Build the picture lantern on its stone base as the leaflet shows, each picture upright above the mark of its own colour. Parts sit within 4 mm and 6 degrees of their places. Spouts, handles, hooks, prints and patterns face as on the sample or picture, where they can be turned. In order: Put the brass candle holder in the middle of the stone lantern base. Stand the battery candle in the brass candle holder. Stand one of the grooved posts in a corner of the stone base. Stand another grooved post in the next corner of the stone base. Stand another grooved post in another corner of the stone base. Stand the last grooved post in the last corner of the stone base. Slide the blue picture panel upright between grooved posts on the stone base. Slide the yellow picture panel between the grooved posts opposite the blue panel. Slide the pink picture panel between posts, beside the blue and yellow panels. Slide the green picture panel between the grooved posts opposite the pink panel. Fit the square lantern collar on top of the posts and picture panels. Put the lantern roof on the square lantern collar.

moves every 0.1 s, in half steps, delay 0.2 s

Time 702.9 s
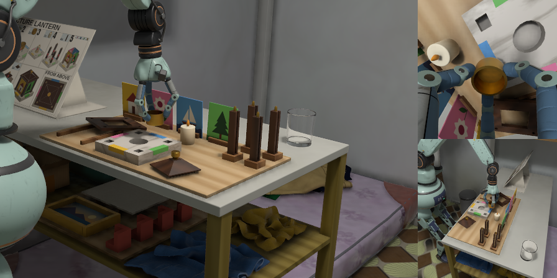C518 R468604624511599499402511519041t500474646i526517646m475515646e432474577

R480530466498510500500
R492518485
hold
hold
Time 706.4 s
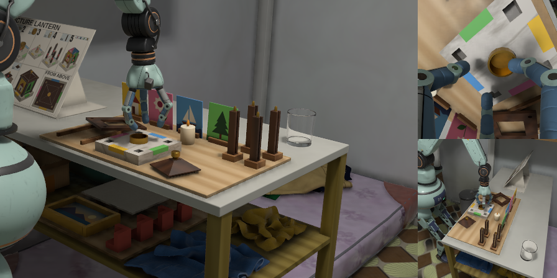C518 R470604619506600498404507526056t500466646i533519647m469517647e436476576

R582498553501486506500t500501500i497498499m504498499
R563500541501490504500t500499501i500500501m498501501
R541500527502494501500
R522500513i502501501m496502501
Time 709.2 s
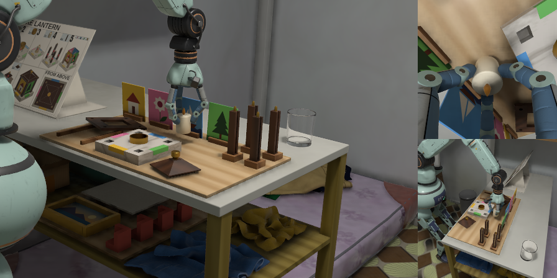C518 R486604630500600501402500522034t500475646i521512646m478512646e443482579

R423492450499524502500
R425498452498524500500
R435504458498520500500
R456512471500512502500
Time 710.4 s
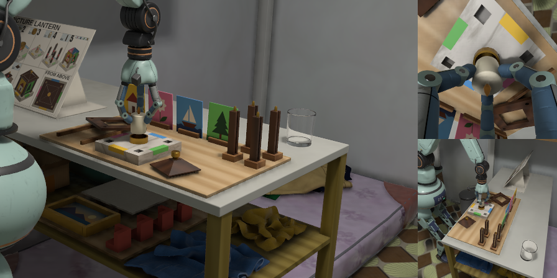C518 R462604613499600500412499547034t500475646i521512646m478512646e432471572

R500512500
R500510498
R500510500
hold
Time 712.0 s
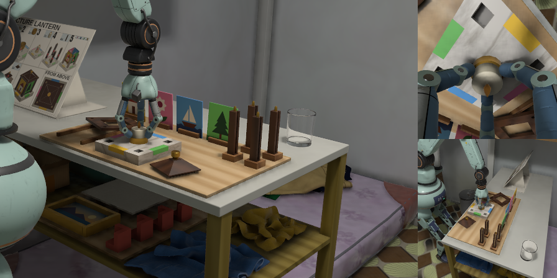C518 R462613613499600501412499547040t500472646i524514646m476514647e436476576

hold
Ri501500500
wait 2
R500482500
R506460499t500504500i496498500m505498500
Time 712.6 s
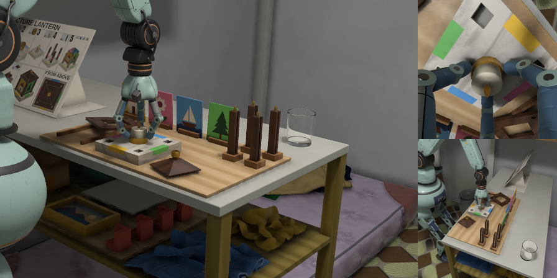C518 R462613613499600501412499547049t500468646i528516646m472516647e436476576

R525442494500502500500
R549436489500506500500t500504500i496498500m505498500
R570444484498508500500t500504500i496498500m503498500
R588454480498510500500t500503499i496498498m504497498
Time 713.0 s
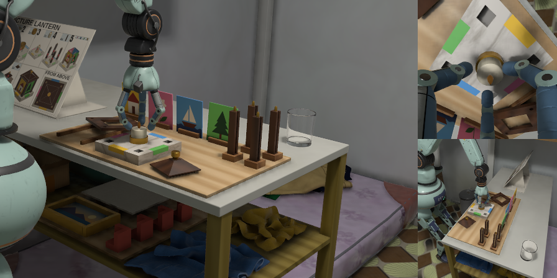C518 R465604612500600502412499548042t500471646i525515646m475515647e434471570

R593462478500510500500t500502500i498499500m501499500
R593462476500510498500t500504499i495497498m506496498
R593462476498510499500t500498501i502501501m499501501
R595464478498510499500t500504499i495497499m506497498
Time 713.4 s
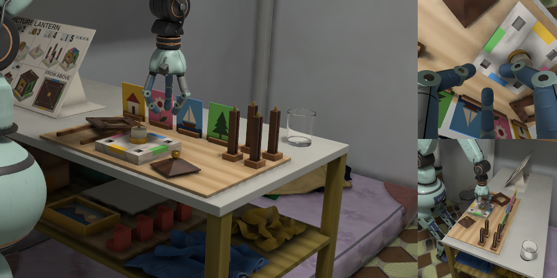C518 R484594608499600501416499554035t500474646i522513646m478513646e439470565

R597472477500510500500t500499501i502501501m497502501
R597478477500510500500m498501501
R597484477500510498500t500498501
R597490475500512498500
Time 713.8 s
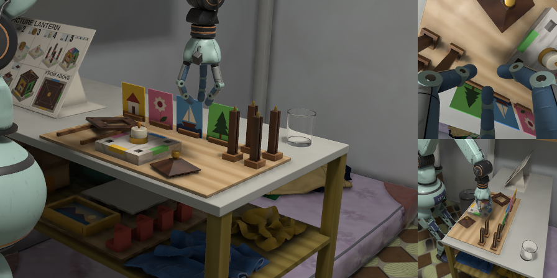C518 R505586603499600501420499561030t500476646i520512646m481511646e448475562

R595496476500510498500
R588498480500508498500
R568500484500508498500
R547502489
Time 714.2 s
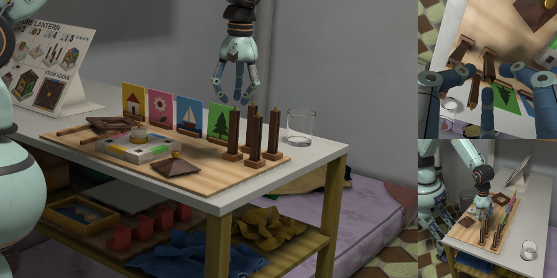C518 R526584598500600500425499566034t500475647i522513646m478513647e459484561

R523500495
hold
hold
hold
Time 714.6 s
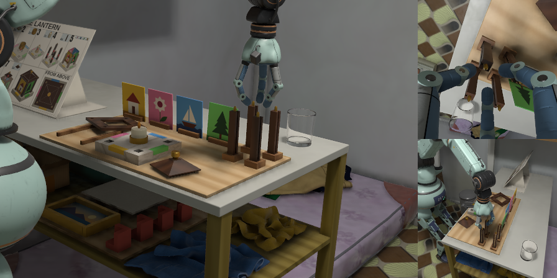C518 R535584596500600500427500568035t500475647i522513646m478513647e463488561

hold
hold
R500518500500494500500
R500540498500488500500
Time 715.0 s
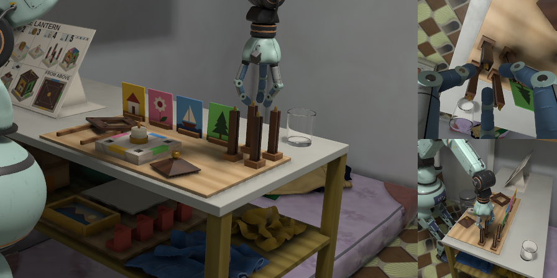C518 R535584596500600500427500568035t500475647i522513646m478513647e463488561

R500564500500488500500
R500578500500492500500
R500578500
R500568500t500505500i497498501m504497500
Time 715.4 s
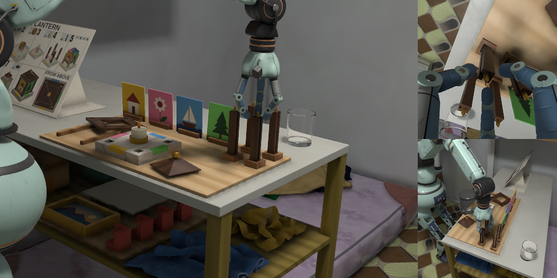C518 R535597595500600500422500563035t500475647i522513646m478513647e466493563

R498550500500500500500
R498534500t500505500i496498500m505497500
R500516498t500505500i495497500m505497500
Rt500505500i495497500m505498500
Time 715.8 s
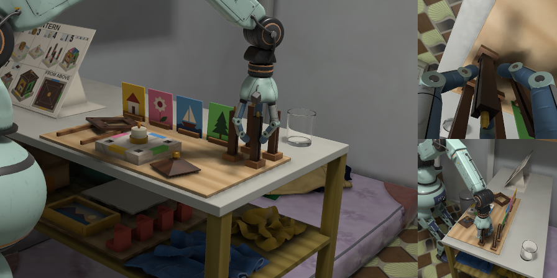C518 R534609596500600500422500562027t500479647i520511647m482510647e469499564

Rt500505500i495497500m505497500
Rt500500499i495497500m501500500
Rt500504498i495497497m506496497
Rt500508496i490494494m511493494
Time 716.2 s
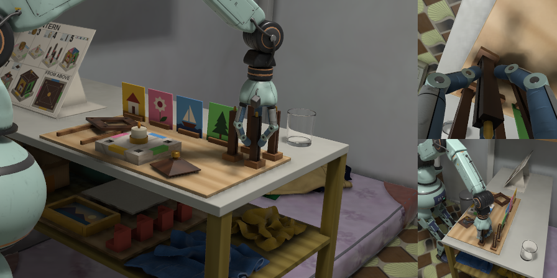C518 R534609595500600500422500562020t500482647i516509648m484509648e469499564

R500496500
R500478500
R500456502500502500500
R500428500500510500500m511495495
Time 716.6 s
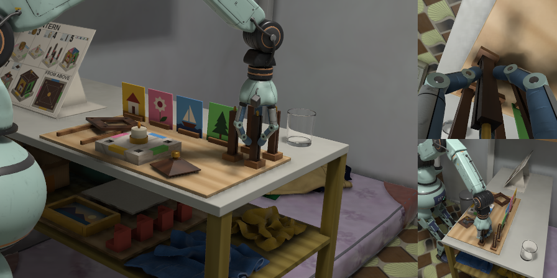C518 R535607595500600500422500562018t500483646i515508646m485508647e468498564

R500402500500520500500
R500390500500528500500
R497394503500534500500t500508497i489495495m512494494
R485404508500538500500t500510496i488494494m513493493
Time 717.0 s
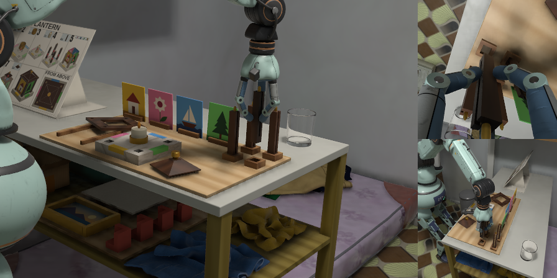C518 R534588595500600500431500572018t500483646i515508646m485508647e463489561

R471420515500540502500t500511495i486493493m515493492
R452440523500540502500t500510495
R437460531500538500500
R423480539500538500500
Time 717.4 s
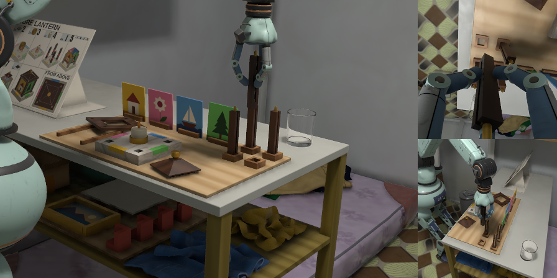C518 R528570599500600501455499589017t500484646i515509646m486508647e455480560

R410490546500538502500
R404498547500538502500
R400500548500538500500
R398500548500538500500
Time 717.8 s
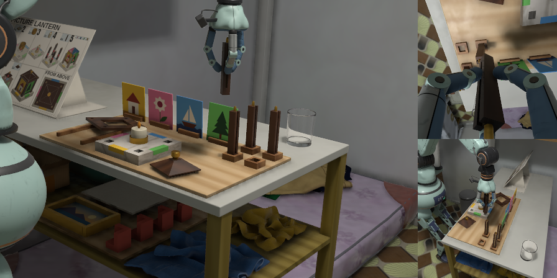C518 R509568608500600501482499598017t500484646i515509646m486508647e444471561

R401502550500540502500
R408512546500540502500
R412524545500540502500
R419538541502538501500
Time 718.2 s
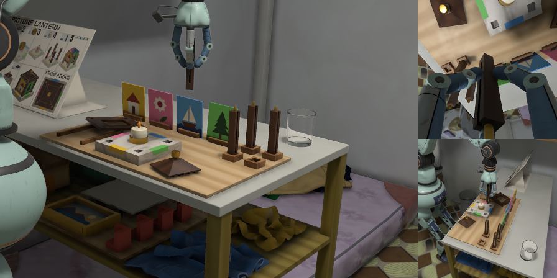C518 R488569618501600501512499599017t500484646i515509646m486508647e433466563

R424554536502538501500
R434568532502538501500
R439582531500540502500
R445586527500540502500
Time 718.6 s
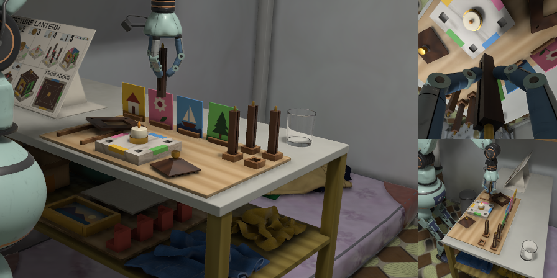C518 R471580626500600502540498592017t500484646i515509646m486508647e429467568

R448584524502536501500t500509496i486494492m515492491
R465568516502524500500
R481550508500512500500
R493524504t500507497i488495494m513494493
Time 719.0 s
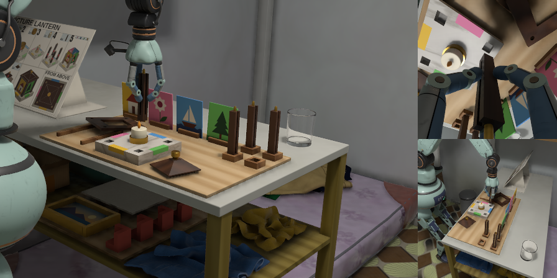C518 R461597631500600502561499579017t500484646i515509646m486508646e430473577

Rt500505498i490496496m511495495
R500500500
hold
Rt500506497
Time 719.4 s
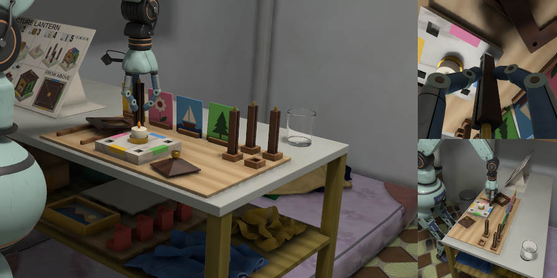C518 R460601632500600502563499578018t500484646i516509646m486508647e431475578

R500506500500502500500
R500512500498504499500
R500514500
R500512500
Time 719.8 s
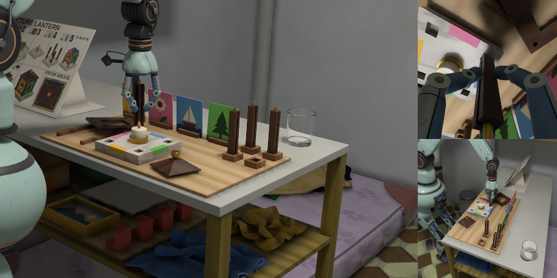C518 R460602632500600501564499577018t500484646i516509646m486508647e431476579

R500512500
R500510500
R500508500i488496495m512494494
Rt500507497i487495494m513493493
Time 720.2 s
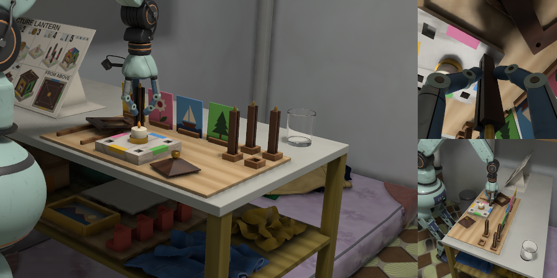C518 R460604632501600501564499577017t500485646i516509646m486509647e431477580

R500506498t500508497i485494493m515492492
hold
R500508498t500510496i483492491m518491490
R500516498t500513493i478489487m522488486
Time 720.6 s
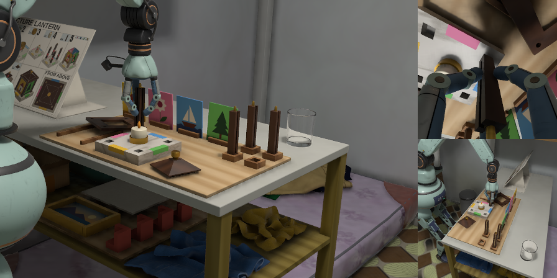C518 R460604632501600501564499577017t500485646i515509646m486508646e431477580

R499524496t500513493
R497530497m523488485
R497530497t500509496i478489487
R499518496t500506498i477490487m524492486
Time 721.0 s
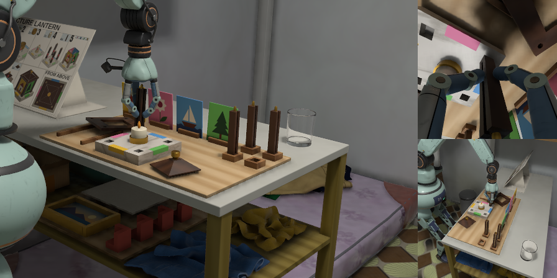C518 R460606632501600501564498577012t500491642i515508645m486506645e432478581

R499506496t500506498i484491492m516493492
R500504498t500502499i494497498m506497498
Rt500499499i501501500m499500500
Rt500497500i502502500m498501500
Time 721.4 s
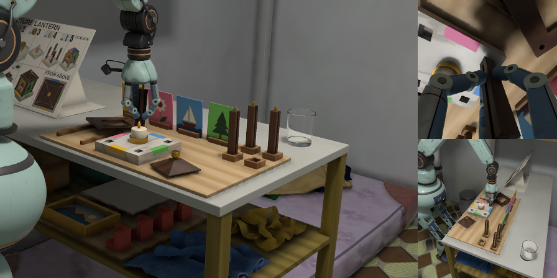C518 R460607631501600501564499577012t500491643i515508646m486506645e432478581

Rt500495500i504503500m496502500
Rt500489503i505504500m494505500
Rt500490503i505504500m495506500
Rt500492503i502502501m497505501
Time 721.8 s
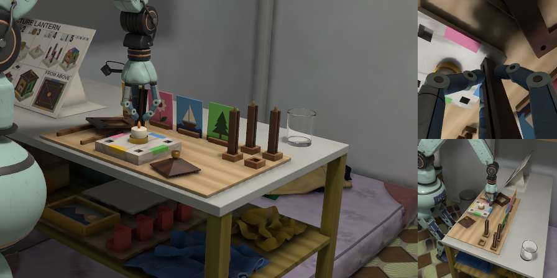C518 R460608631501600501564499577021t500485643i519511646m482507646e432479582

Rt500495502
hold
hold
R503486505
R506470509
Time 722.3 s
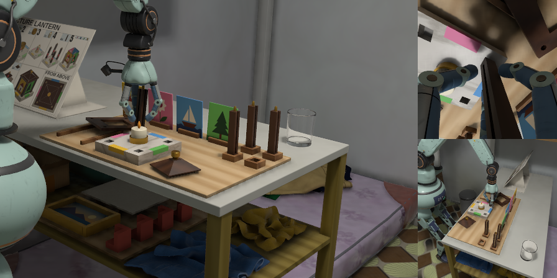C518 R460607631501600501564499577033t500476646i521513647m479512647e432479582

R507454511
R506442509
R506436507
R506436507t500504500i496497500m504497500
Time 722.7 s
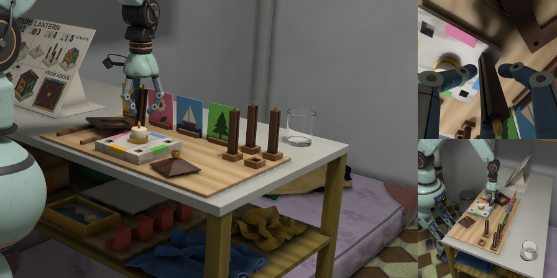C518 R461600633501600501564499577033t500476646i521513647m479512647e430475578

R503448505
R503464503t500504500i496497500m504497500
R502482501t500504501i495497500m505498500
Rt500504500i495497500m504498500
